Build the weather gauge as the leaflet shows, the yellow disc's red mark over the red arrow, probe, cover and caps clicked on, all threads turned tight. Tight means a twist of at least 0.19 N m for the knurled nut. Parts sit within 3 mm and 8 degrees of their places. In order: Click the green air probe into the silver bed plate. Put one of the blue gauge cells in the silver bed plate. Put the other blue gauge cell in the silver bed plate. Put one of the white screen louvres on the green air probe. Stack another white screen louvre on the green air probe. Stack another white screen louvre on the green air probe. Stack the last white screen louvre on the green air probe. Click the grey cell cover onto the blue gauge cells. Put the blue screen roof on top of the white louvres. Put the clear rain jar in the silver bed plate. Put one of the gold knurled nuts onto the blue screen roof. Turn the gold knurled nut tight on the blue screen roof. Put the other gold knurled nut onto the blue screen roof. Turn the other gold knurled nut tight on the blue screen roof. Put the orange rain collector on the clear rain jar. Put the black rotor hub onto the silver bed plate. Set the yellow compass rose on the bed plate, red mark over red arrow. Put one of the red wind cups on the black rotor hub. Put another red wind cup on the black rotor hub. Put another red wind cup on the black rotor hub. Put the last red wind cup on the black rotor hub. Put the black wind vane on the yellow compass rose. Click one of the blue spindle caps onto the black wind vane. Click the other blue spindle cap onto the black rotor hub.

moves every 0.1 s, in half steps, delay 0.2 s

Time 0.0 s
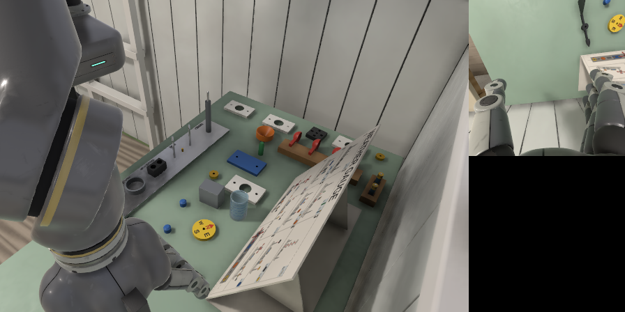C544 R469607287500600500570500572152t500408676i530590678m500590678r470590678e430484360

hold
Ri500503499r500503499
Ri500513494r500513494
Ri500520490r500520490
Ri500528482r500528482
Ri500522485r500522485
Ri500515489r500515489
Ri500507494r500507494
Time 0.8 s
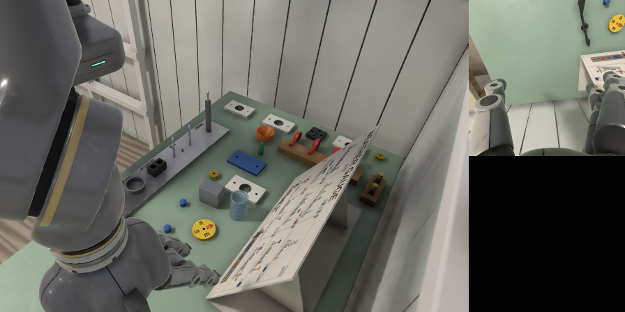C544 R469607287500600500570500572152t500407676i530614666m500590678r470614666e430484360

hold
Rt500501500m500499500
R505498515500496500500t500509500m500491500
R512498539500492500500t500512500m500488500
R522496570500488500500t500511500m500489500
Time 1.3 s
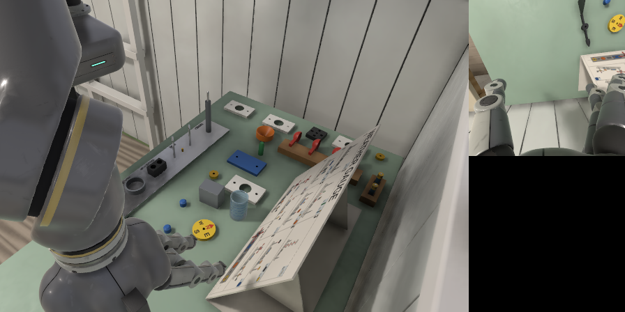C544 R469607287500600500569500572152t500408676i530621661m500589678r470621661e430484360

R531494596500482500500t500509499m500490499
R533492611500478500500t500508499m500490499
R537492616500476500500t500507499m500489499
R539494617502478500500t500506500m500488500
R538494619502478500500t500507500m500487500
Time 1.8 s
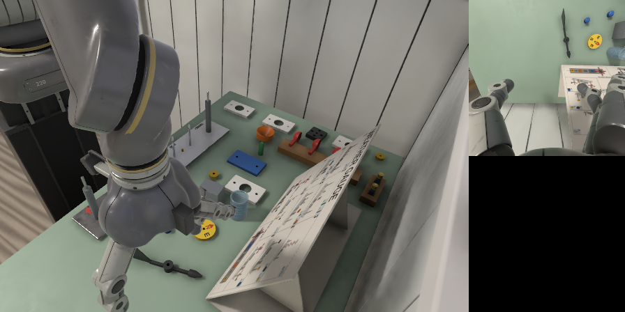C544 R476606311501600500557500582123t500424676i530620661m500570678r470620661e429475370

R536494618502476500500t500508500m500487500
R537494616500476500500t500509500m500488500
R537494616500478500500t500509500m500487500
R536494618502478500500t500509500m500488500e504486550
R537494616502478502500t500509500m500488500
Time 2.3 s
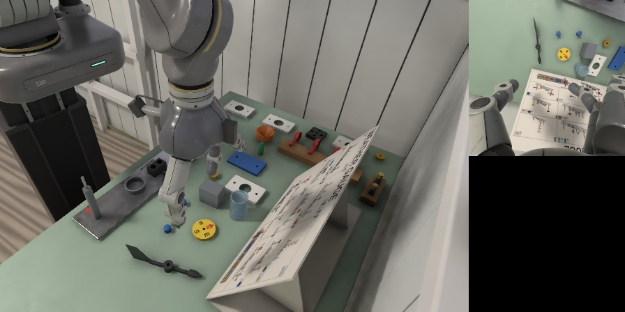C544 R486604344501600499537500593095t500434676i530620661m500552678r470620661e428468385

R537492616502476500500t500510500m500488500
R537492616502476500500t500510500m500488500
R537494616502478500500t500510500m500488500
R536496618502478500500t500511500m500488500
R536494618500476500500t500512500m500495500
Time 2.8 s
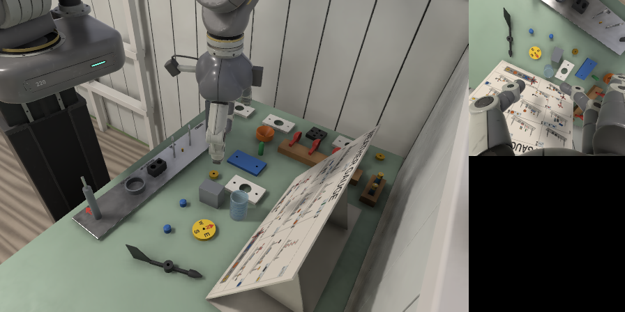C544 R497602377500600500515500599064t500447676i530620661m500534678r470620661e429464398

R537492616500476500500t500512500m500495500
R537494616502478500500t500512500
R534496608502480500500t500512500
R531494595502482498500t500512500
R525494577502484498500t500503499i500504497m500494499r500504497
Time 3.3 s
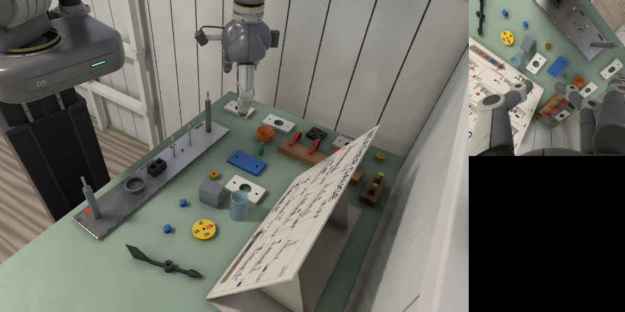C544 R507601409499600500493500600039t500462676i530620661m500525678r470620661e433465407

R517496557500488500500t500510497i500501499m500482494r500501499
R511498533500494500500t500502499i500504497m500498499r500504497
R503500513t500510498i500500499m500492497r500499500
Rt500501501i500502498m500511503r500502498
Ri500502498r500502498
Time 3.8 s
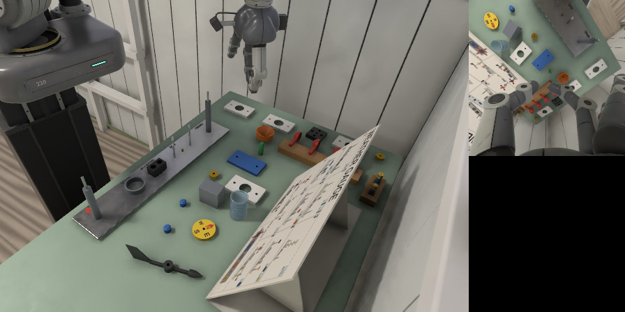C544 R512600426500600499482500598018t500473675i530624658m500515675r470624658e438467412

Ri500503497m500509503r500503497
R500504500i500505496r500505496e499502506
R500514500r500505496e499514506
R500528500e498528502
R500542498r500503497e500540500
